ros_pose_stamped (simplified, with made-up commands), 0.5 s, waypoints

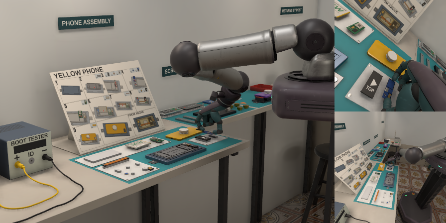R 410 -306 17, 0 0 -100, 90 -44 0, 25, tips 16 19 107, 16 75 107, 7 44 64, -10 42 57, -22 41 52. Camera 58 1382 525, 28 -93 -24, -96 -29 0
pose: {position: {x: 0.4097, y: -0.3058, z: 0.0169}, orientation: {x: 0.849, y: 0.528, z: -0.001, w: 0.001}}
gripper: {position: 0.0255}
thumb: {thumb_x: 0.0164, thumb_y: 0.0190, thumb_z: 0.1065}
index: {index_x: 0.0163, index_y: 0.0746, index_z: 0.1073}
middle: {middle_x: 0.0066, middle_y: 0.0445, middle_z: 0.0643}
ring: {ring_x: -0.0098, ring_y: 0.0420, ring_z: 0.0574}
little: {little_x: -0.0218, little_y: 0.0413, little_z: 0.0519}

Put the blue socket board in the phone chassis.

pose: {position: {x: 0.4830, y: -0.1138, z: 0.0402}, orientation: {x: 0.850, y: 0.527, z: 0.017, w: -0.011}}
gripper: {position: 0.0102}
thumb: {thumb_x: 0.0164, thumb_y: 0.0228, thumb_z: 0.1056}
index: {index_x: 0.0167, index_y: 0.0705, index_z: 0.1063}
middle: {middle_x: 0.0066, middle_y: 0.0445, middle_z: 0.0642}
ring: {ring_x: -0.0099, ring_y: 0.0414, ring_z: 0.0581}
little: {little_x: -0.0212, little_y: 0.0405, little_z: 0.0526}
